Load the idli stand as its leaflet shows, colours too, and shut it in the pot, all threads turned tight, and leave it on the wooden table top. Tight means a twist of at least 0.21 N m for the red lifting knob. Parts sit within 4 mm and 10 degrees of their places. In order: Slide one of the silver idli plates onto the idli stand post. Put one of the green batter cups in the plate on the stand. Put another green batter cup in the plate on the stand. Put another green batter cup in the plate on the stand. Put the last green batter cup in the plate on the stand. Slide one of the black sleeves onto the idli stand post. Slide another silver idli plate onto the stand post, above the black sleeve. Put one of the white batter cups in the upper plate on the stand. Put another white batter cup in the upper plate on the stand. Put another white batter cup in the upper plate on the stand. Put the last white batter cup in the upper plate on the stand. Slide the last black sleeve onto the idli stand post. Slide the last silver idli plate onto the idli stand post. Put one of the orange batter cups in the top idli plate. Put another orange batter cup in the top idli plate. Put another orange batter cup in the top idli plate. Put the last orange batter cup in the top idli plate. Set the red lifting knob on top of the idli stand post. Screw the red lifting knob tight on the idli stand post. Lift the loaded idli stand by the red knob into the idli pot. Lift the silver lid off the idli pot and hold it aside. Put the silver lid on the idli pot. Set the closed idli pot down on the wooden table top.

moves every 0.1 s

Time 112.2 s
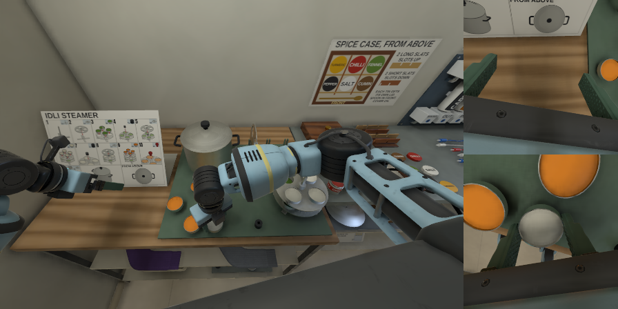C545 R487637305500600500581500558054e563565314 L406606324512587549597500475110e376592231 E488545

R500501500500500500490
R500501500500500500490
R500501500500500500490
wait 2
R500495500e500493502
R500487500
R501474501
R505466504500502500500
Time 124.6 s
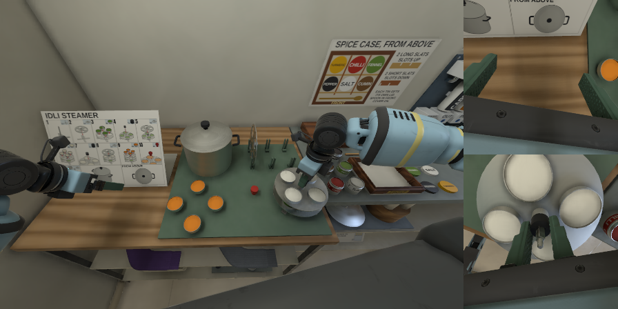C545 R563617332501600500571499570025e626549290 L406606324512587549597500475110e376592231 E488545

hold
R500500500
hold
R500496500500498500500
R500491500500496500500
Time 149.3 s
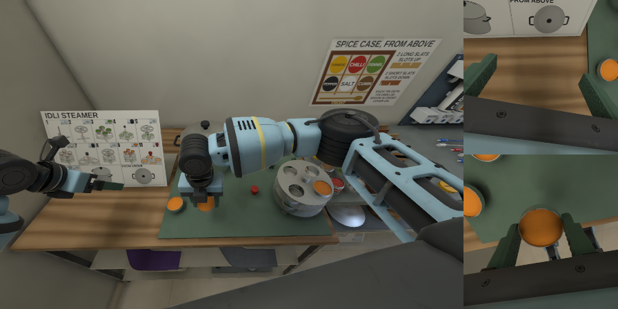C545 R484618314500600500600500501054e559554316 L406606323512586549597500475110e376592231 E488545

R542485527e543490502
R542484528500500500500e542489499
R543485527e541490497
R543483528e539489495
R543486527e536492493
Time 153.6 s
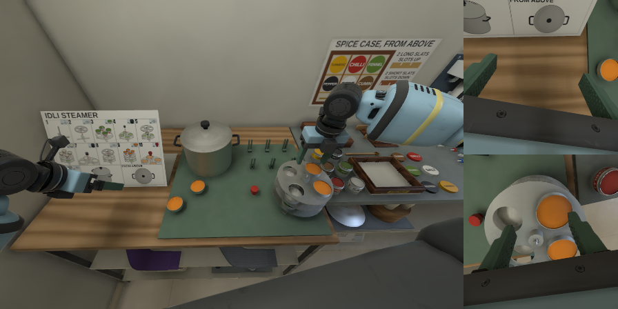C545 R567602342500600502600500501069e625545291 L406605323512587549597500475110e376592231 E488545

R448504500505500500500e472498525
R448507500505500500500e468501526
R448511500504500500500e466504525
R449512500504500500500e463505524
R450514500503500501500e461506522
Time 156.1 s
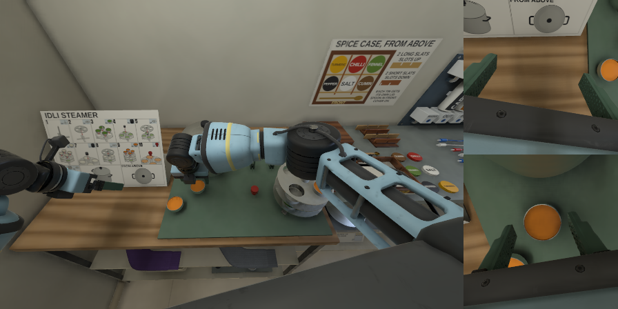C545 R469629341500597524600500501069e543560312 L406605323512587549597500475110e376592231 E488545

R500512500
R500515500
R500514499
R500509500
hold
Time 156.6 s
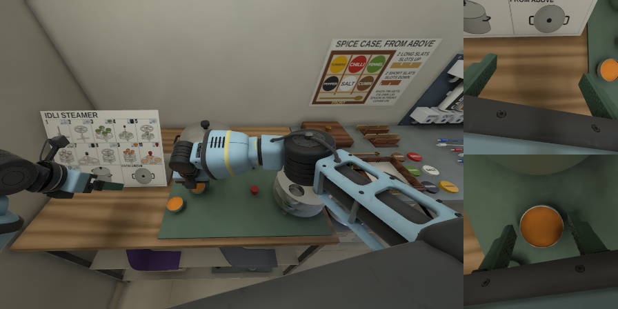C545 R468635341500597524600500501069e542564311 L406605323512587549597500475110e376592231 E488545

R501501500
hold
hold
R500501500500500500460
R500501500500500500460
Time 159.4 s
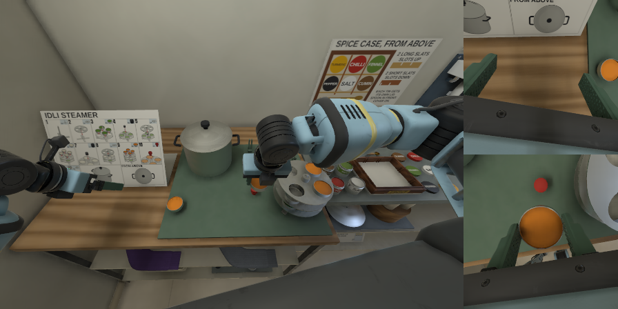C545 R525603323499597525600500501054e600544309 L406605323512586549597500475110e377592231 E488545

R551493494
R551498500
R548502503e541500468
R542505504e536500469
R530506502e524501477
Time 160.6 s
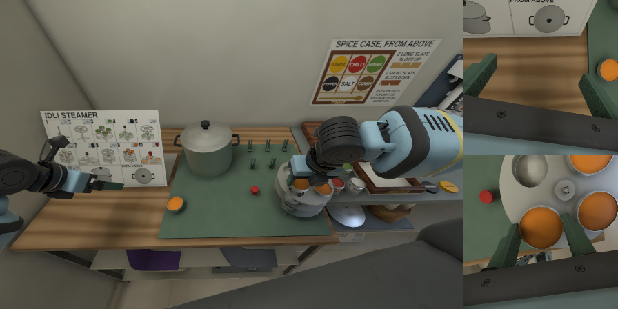C545 R553605323500597524600500501054e627545289 L406605323512587549597500475110e376592231 E488545

R500511499
R499512499
R500510500
R500507500
R500504500
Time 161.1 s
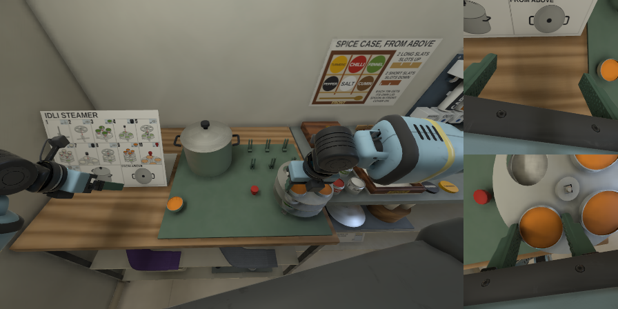C545 R553611322500597524600500501054e627547289 L406605323512587549597500475110e376592231 E488545

hold
hold
R500500500
R500500500500500500515
hold
hold
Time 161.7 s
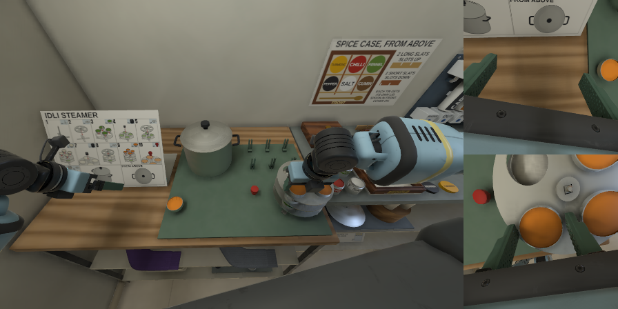C545 R553611323500597524600500501069e627547289 L406605323512587549597500475110e376592231 E488545

hold
R500499500
R500494500
R499487500
R492478500499500500500
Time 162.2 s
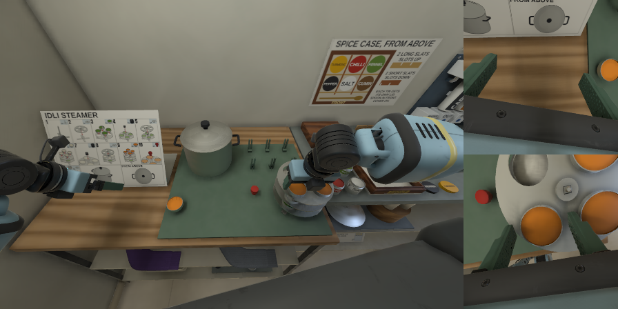C545 R552608323500597524600500501069e627546289 L406605323512587549597500475110e376592231 E488545

R483473499498500500500
R467481500497500500500e472489526
R454495500495500500500e458493535
R449504500495500499500
R448507500495500500500
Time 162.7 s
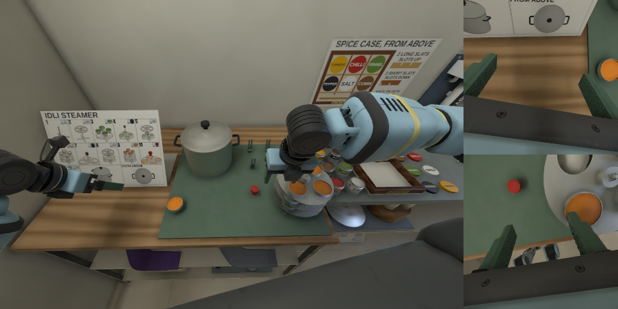C545 R537601323500598519600500501069e611543303 L406606323512587549597500475110e376592231 E488545

R448510500496500500500
R449513500496500500500
R450516500497500501500e452507517
R450517500497499501500e452507514
R451517500497500500500e451510510
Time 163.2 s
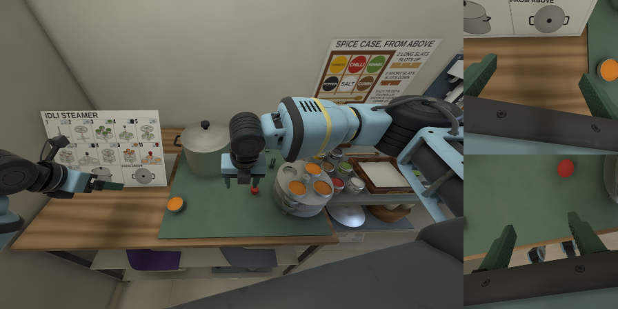C545 R506609323500599511600500502069e583547314 L406605323512587549597500475110e376592231 E488545

R451517500497500500500e451512507
R450516501498500501500e451511503
R451518500498500501500e451513500
R451516501498500501500e451512496
R451517500497500500500e450513492
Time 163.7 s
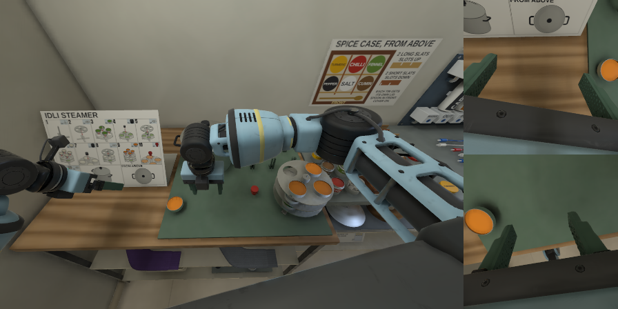C545 R479618323500600505600500501069e556553316 L406605323512587549597500475110e376592231 E488545

R451517501497499500500e449513489
R451517501498499501500e450512485
R455517501498500501500e452512482
R461515501e457510480
R473514501e468508484
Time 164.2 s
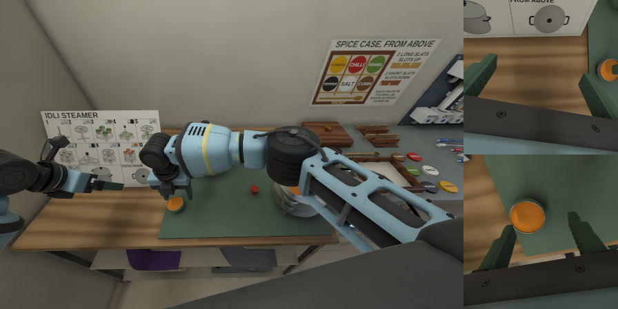C545 R455627323500600500600500501069e529560307 L406606323512587549597500475110e377592231 E488545

R483509501
R493505502
hold
R500500501500500500500
hold
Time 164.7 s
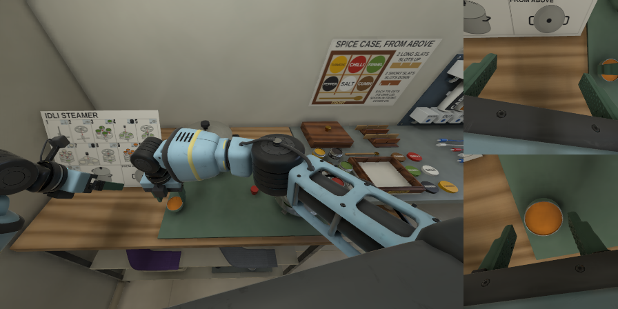C545 R450629323500600500600500502069e524561304 L406606324512587549597500475110e376592231 E488545

hold
R501503499
R502507499
R503512499
R502515498
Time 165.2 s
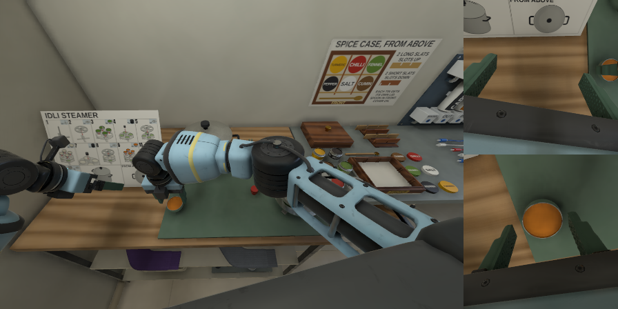C545 R451632323500600500600500502069e524563304 L406606324512587549597500475110e376592231 E488545

R501513499
R500509500
R500505500
hold
hold
R500500500500500500460
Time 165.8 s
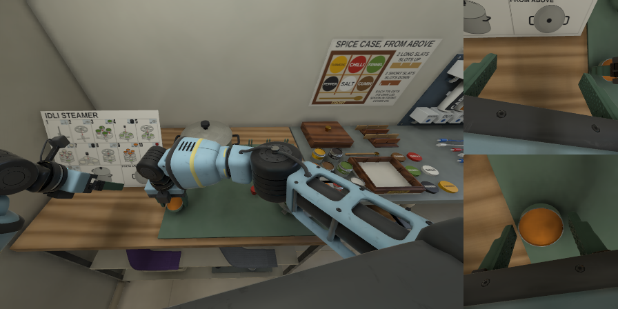C545 R451637322500600500600500502069e524565303 L406606324512587549597500475110e376592231 E488545

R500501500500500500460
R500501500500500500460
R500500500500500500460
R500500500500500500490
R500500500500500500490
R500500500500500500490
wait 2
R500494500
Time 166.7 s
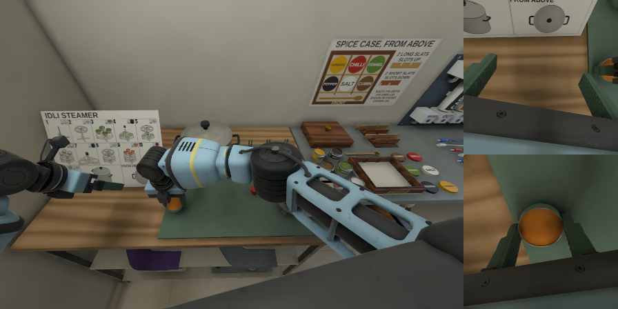C545 R451637322500600500600500502054e524565303 L406606323512587549597500475110e376592231 E488545

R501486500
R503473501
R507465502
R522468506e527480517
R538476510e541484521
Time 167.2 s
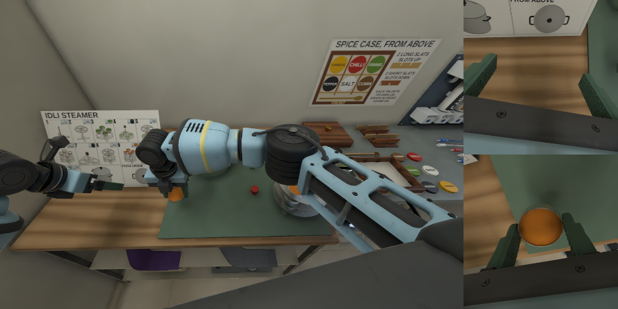C545 R455623323500600501600500502056e531558308 L406606324512586549597500475110e377592231 E488545

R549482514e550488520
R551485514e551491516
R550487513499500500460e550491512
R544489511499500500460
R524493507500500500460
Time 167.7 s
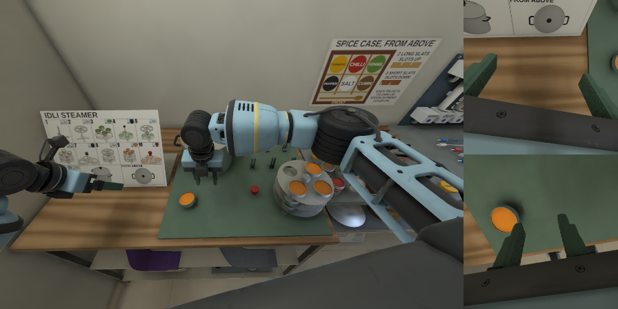C545 R481615330499600500600501502044e557552316 L406605323512586549597500475110e376592231 E488545

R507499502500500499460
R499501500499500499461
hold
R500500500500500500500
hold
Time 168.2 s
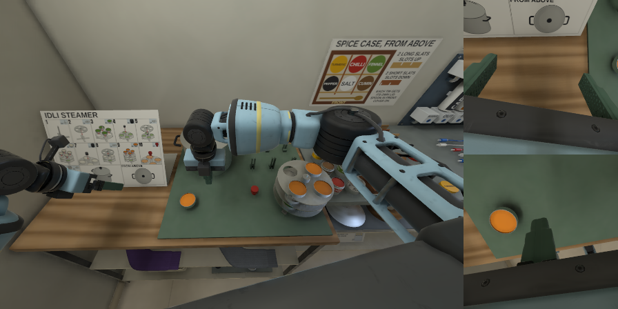C545 R483614331500600500600500502000e558552316 L406605323512587549597500475110e376592231 E488545

hold
R495500499500500500540
R490501498500500500540
R481504496500500500540
R474508495500500500540
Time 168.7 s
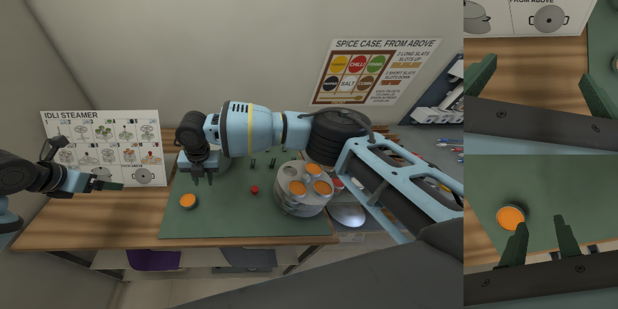C545 R478615330500600500600500502035e554553315 L406605323512587549597500475110e376592231 E488545

R471517494500500500535
R471526495
R474528495
R479523496
R485515497
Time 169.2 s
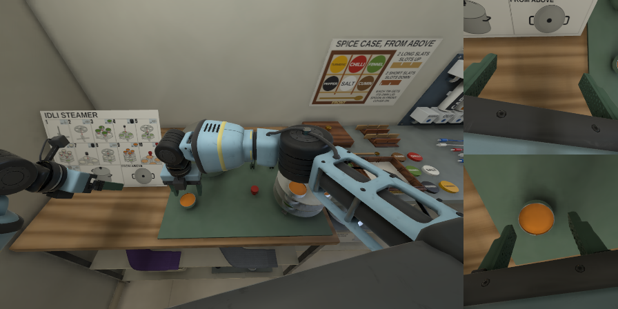C545 R463628327500600500600500502070e539560311 L406605323512587549597500475110e376592231 E488545

R490509498
R495503499
hold
hold
hold
R500503500
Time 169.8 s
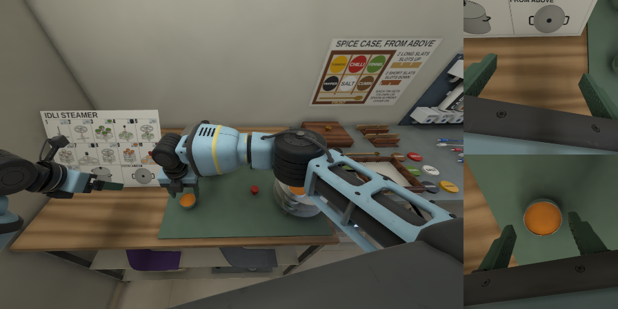C545 R461629326500600500600500502070e536562309 L406605323512587549597500475110e376592231 E488545

R501507499e500500500
R501513498
R501515498
R501514498
R501509500
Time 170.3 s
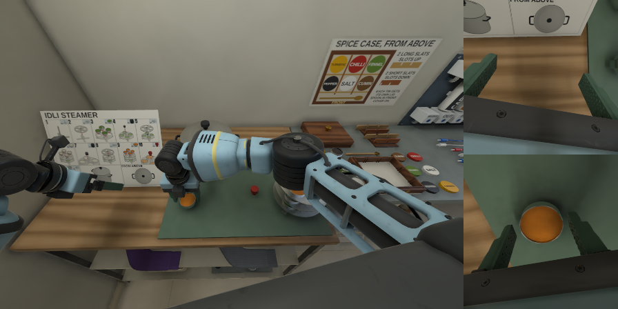C545 R462635326500600500600500502070e536564309 L406605323512587549597500475110e376592231 E488545

R500504500
R500502500
hold
hold
R500500500500501500460
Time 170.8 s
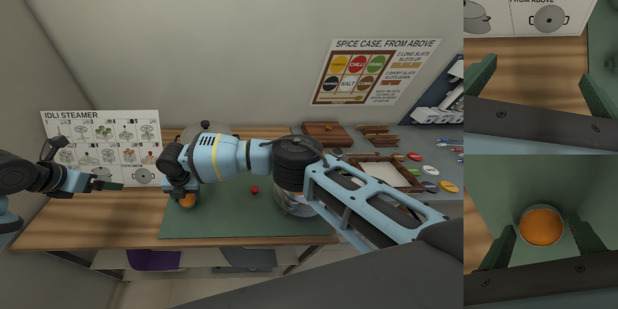C545 R462636326500600500600500502070e536565309 L406605323512587549597500475110e376592231 E488545

R500501500500501500460
R500501500500500500460
R500501500500500500490
R500501500500500500490
R500501500500500500490
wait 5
R500495500
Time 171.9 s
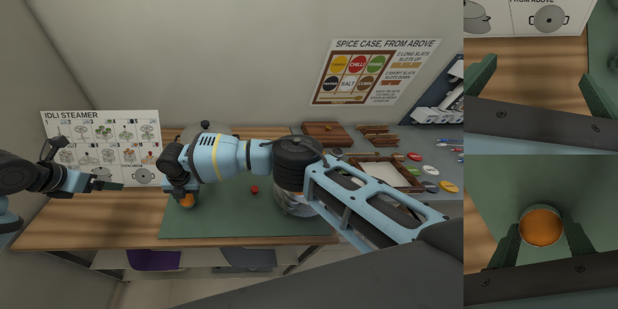C545 R462636326500600500600500501054e536565309 L406605323512587549597500475110e376592231 E488545

R501486500
R502472501
R507464502
R523467506e525479512
R538474510
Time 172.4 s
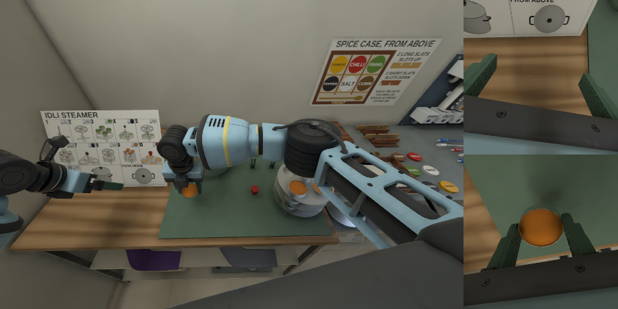C545 R469622328500600501600500501054e542558312 L406605323512586549597500475110e377592231 E488545

R548480513
R550483513
R550484513e548488505
R549484513
R549484513
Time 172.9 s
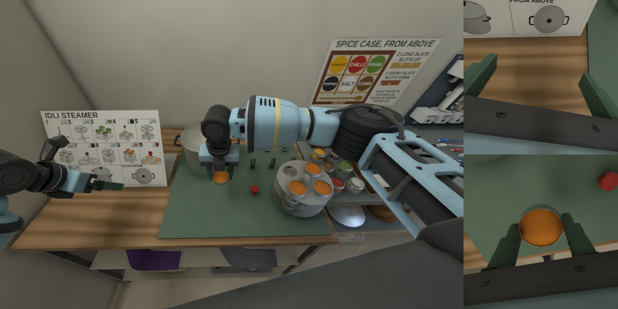C545 R492613334499600500600500501054e568551316 L406605323512586549597500475110e376592231 E488545

R550484513
R551483513
R550484513e542489492
R550486512e541489489
R551487510e541492486
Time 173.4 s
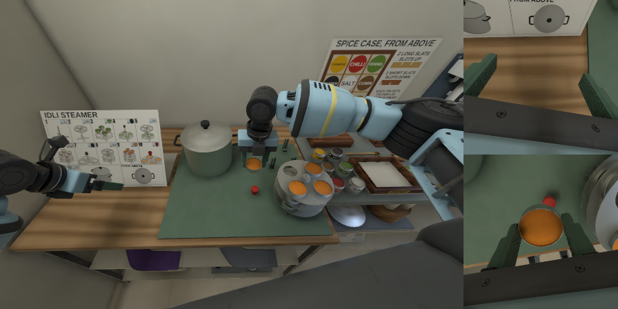C545 R520605341500600500600500501054e592546312 L406605323512587549597500475110e376592231 E488545

R552491505e541495483
R553498501e542498480
R549502499
R544504498
R532506498
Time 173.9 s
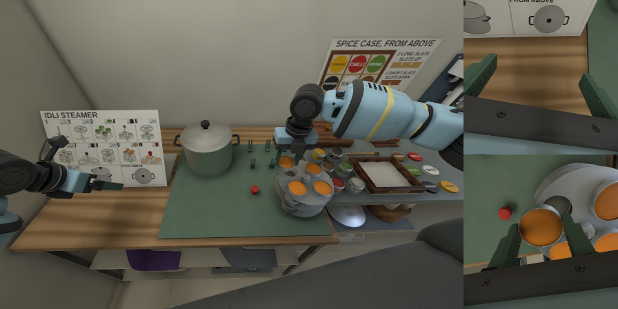C545 R548604341500600500600500501054e613546301 L406605323512586549597500475110e376592231 E488545

R519505499
R508503500
hold
hold
R500500500
R500501500
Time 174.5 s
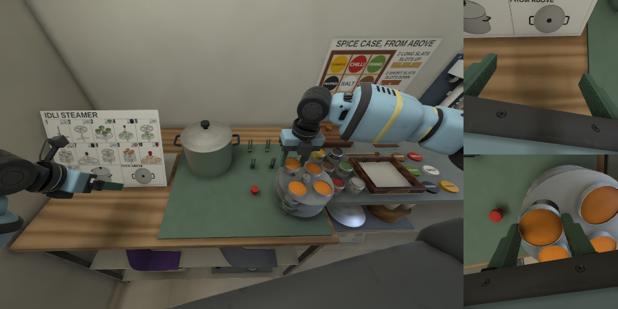C545 R552605341500600500600500501054e616547299 L406605323512587549597500475110e376592231 E488545

R501504500
R503507500
R503510500
R503513500
R501512500
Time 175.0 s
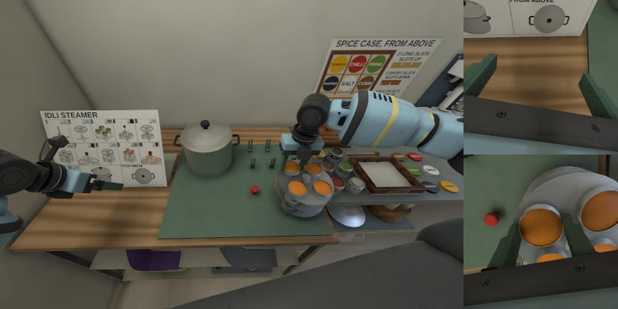C545 R553609341500600500600500501054e617548298 L406605323512587549597500475110e376592231 E488545

R500509500
R500504500
hold
hold
R500500500500500500516
hold
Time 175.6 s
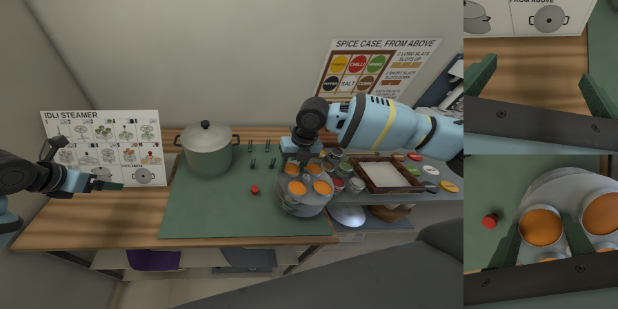C545 R553612341500600500600500501055e617549298 L406605323512587549597500475110e376592231 E488545

hold
hold
R500497500
R500491500
R498484499500497500500
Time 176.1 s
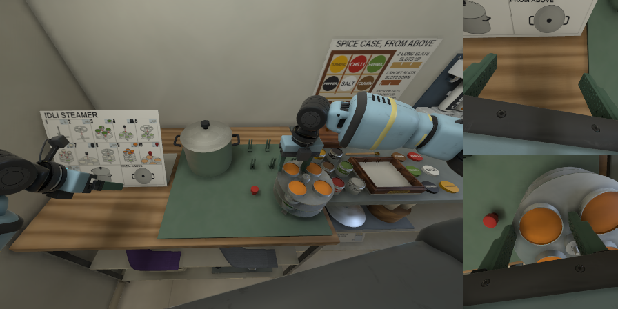C545 R553611341500600500600500501070e617549298 L406605323512587549597500475110e376591231 E488545

R496477499501492500500e499488501
R492477499501486500500
R488486498500480500500
R484495498499473500500
R481499498500467500500
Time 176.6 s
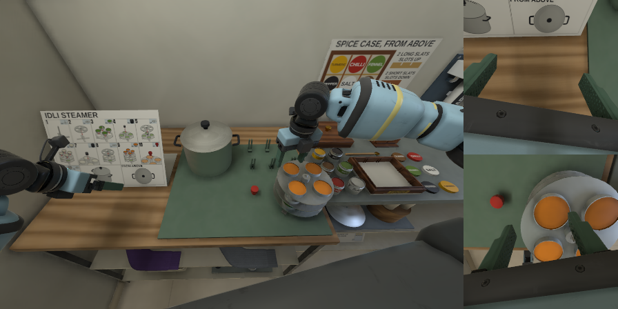C545 R548602341500600500595500531070e614545300 L406605323512587549597500475110e376592231 E488545

R479503497500462500500
R477507496500459500500e485500510
R476512497500458500500e484502510
R476517497501457501500e483506510
R477526497501457501500e483511509
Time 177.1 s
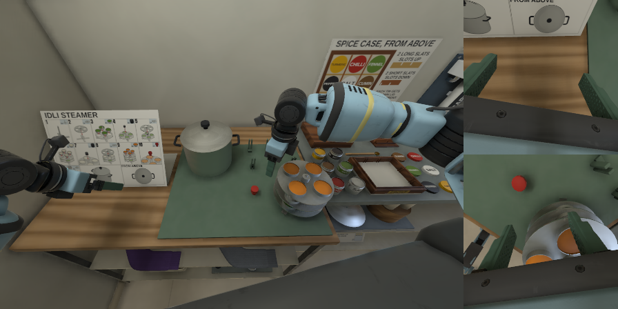C545 R535606339500600500547500588070e606547306 L406605323512587549597500475110e377591231 E488545

R479536497500457500500e482516508
R479539497500460500500e480518508
R480539497500465500500e481517507
R483533498501472500500
R488521498501482500500
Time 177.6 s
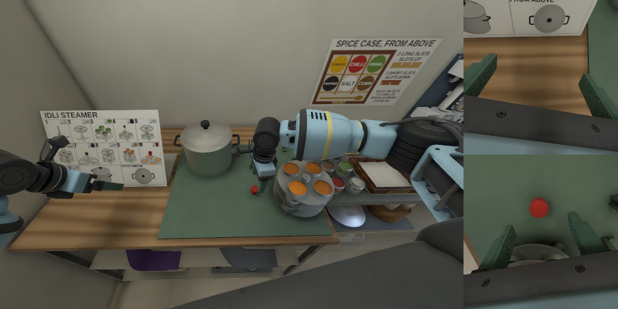C545 R524626337500600500480500598070e596555310 L406605323512587549597500475110e377592231 E488545

R493510499500491501500
hold
hold
R500500500
hold
R500502500501500500475
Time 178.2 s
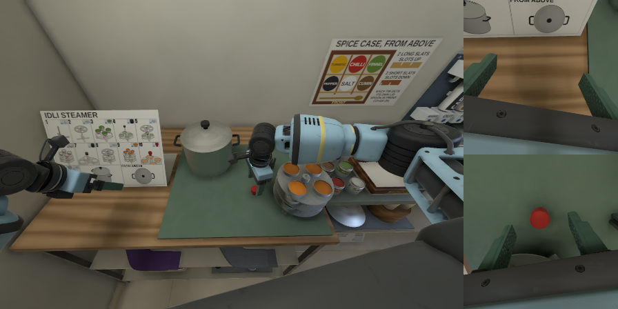C545 R523629337499600500472500596070e594557310 L406605323512587549597500475110e376592231 E488545

R501505500501501499500
R502510499
R502515499
R502516499
R501513500
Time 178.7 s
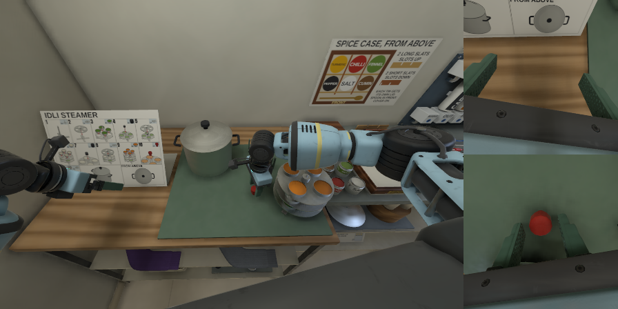C545 R523635337500600500473500596045e594560310 L406605323512587549597500475110e376592231 E488545

R500507500
R500503500
hold
hold
R500501500500500500460
R500501500500500500460
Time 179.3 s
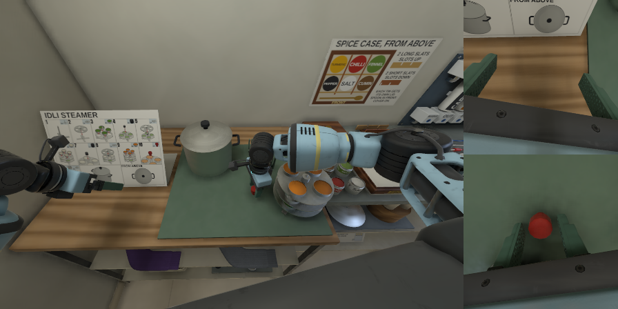C545 R523636337500600500473500596037e593561310 L406605323512587549597500475110e376592231 E488545

R500501500500500500463
hold
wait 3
R500495500500498500500
R500487500500495500500
R501474500500490500500
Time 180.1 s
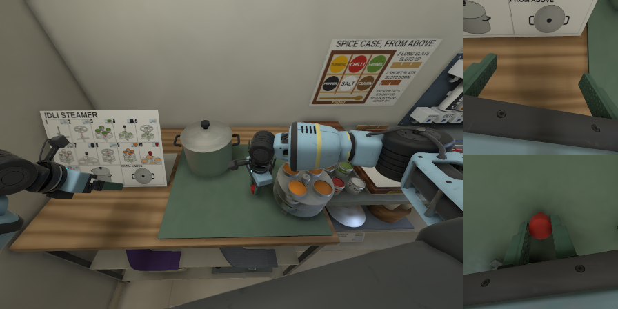C545 R523634337500600500470500595028e594560310 L406605323512587549597500475110e376592231 E488545

R504465498500484500500e508479500
R510457497500478500500e514474498
R516454495500473500500e519475494
R519454494500471500500e521477492
R521455494500470500500e522478490
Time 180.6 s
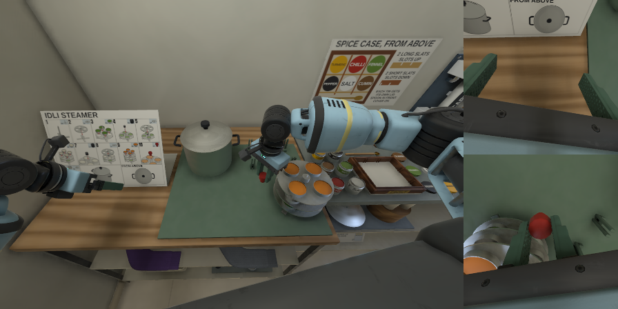C545 R530611335500600501433499574027e602548308 L406605323512586549597500475110e376592231 E488545

R528461492499468499500e526483486
R534466490500467500500e530486481
R541478488500468500500e536492475
R545490487500469500500e536498472
R543496488500473500500e535501470
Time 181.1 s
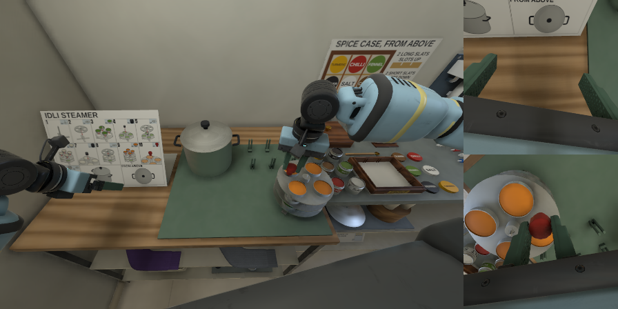C545 R547597330500600501405499530027e620542296 L406605323512587549597500475110e376592231 E488545

R539500489500478500500e530502471
R528501492500485500500
R517502495499491499500
R508502498
R502500500500499500500
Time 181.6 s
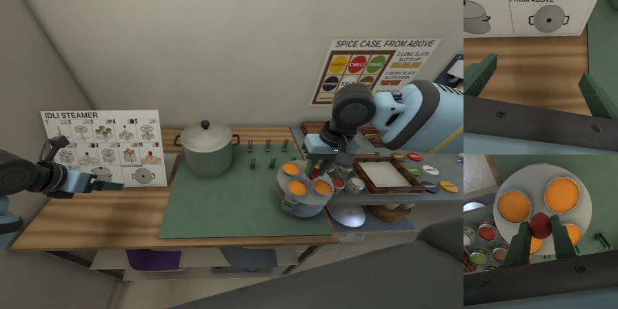C545 R562597326500600500400500499027e629543286 L406606323512587549597500475110e376592231 E488545

hold
hold
R500501504
R500502509
R500505514500500499500
